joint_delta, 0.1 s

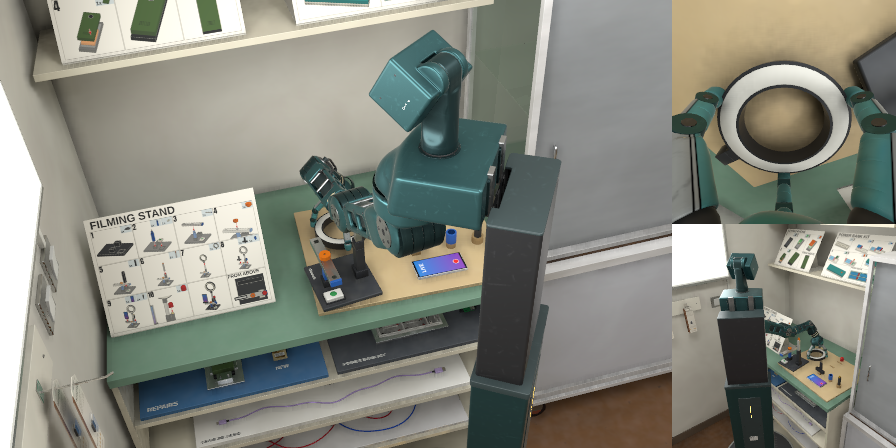R joints 48 53 32 -39 -72 -102, 421 -472 38, 1 -1 -100, 45 89 0, 145, tips 0 -80 153, 70 40 153, -70 41 152. Torso joints 672. Base. Camera -216 1002 1375, 31 -71 -64, -93 -35 -7

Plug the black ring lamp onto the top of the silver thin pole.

R492480590508436518485t500515503i480488505m520488505 B500500500
